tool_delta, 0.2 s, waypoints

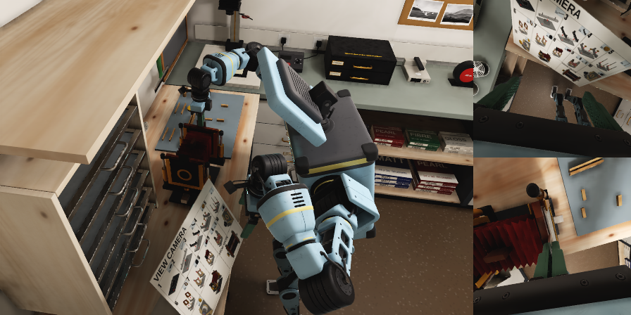R -118 904 1190, 0 100 0, 24 0 97, 3. L 49 822 637, -26 97 -1, -3 0 100, 110. Base. Camera 1175, 2 68 73, 100 -3 0

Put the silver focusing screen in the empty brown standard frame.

R500500501500500499501 L500500500 B500500500
